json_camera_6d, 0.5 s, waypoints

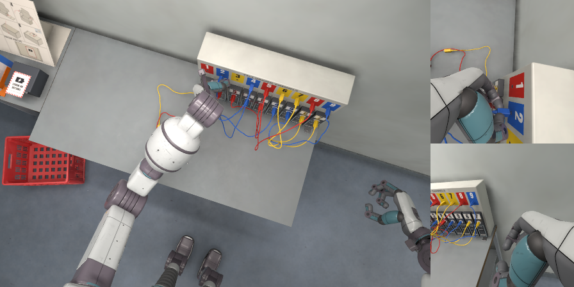R 504 184 1001, -56 -5 82, 38 -90 21, 13, tips 24 35 133, 26 82 135, 9 55 93. L 24 -222 1086, 64 -47 61, 70 1 -72, 0, tips 22 -45 132, 27 -71 137, 9 -56 78. Base. Camera 1286, -1 -15 -99
{"right": {"position": [0.504, 0.184, 1.001], "rotation": [-0.734, -0.428, -0.527, 0.378, -0.902, 0.206], "gripper": 0.013, "thumb": [0.024, 0.035, 0.133], "index": [0.026, 0.082, 0.135], "middle": [0.009, 0.055, 0.093]}, "left": {"position": [0.024, -0.222, 1.086], "rotation": [-0.328, -0.884, -0.332, 0.699, 0.009, -0.715], "gripper": 0.000, "thumb": [0.022, -0.045, 0.132], "index": [0.027, -0.071, 0.137], "middle": [0.009, -0.056, 0.078]}, "base": [0.000, 0.000, 0.000]}

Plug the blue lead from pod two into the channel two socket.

{"right": {"position": [0.505, 0.183, 1.003], "rotation": [-0.733, -0.429, -0.527, 0.378, -0.902, 0.208], "gripper": 0.013, "thumb": [0.024, 0.035, 0.133], "index": [0.025, 0.083, 0.135], "middle": [0.008, 0.054, 0.093]}, "left": {"position": [0.028, -0.233, 1.087], "rotation": [-0.326, -0.885, -0.333, 0.698, 0.012, -0.716], "gripper": 0.000, "thumb": [0.028, -0.070, 0.117], "index": [0.033, -0.043, 0.117], "middle": [0.009, -0.056, 0.078]}, "base": [0.000, 0.000, 0.000]}
